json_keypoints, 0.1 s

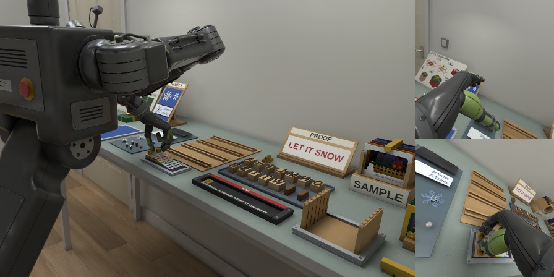R 372 -40 863, -1 -1 -100, 82 -58 0, 19, tips 15 30 124, 24 63 126, 6 64 126, -10 40 66, -21 39 59. L 495 152 1174, 51 -69 -51, -86 -43 -26, 96, tips 15 12 123, 21 -106 124, 4 -106 125, -13 -107 122, -28 -104 102. Base. Camera -461 -714 1229, 83 48 -30, 51 -86 4
{"right": {"points": [372.3, -39.2, 982.9, 355.9, -28.9, 862.9, 387.4, -51.1, 862.9], "thumb": [15.1, 30.2, 124.1], "index": [23.8, 63.4, 125.6], "middle": [6.5, 64.2, 125.7], "ring": [-9.8, 40.4, 65.7], "little": [-21.2, 38.8, 59.2]}, "left": {"points": [434.5, 235.2, 1235.6, 445.1, 126.7, 1158.9, 545.1, 177.0, 1189.3], "thumb": [15.0, 12.0, 123.1], "index": [21.1, -105.7, 124.2], "middle": [4.0, -106.2, 125.3], "ring": [-12.6, -106.9, 121.5], "little": [-28.1, -104.4, 102.2]}, "base": [0.0, 0.0, 0.000]}

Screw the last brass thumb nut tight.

{"right": {"points": [371.2, -38.7, 984.0, 355.6, -28.6, 863.9, 387.2, -51.0, 864.1], "thumb": [15.1, 30.0, 124.2], "index": [23.7, 63.3, 125.7], "middle": [6.4, 63.7, 125.6], "ring": [-9.8, 40.5, 65.7], "little": [-21.3, 38.8, 58.9]}, "left": {"points": [434.3, 235.5, 1236.2, 444.9, 127.1, 1159.4, 544.9, 177.4, 1189.9]}}
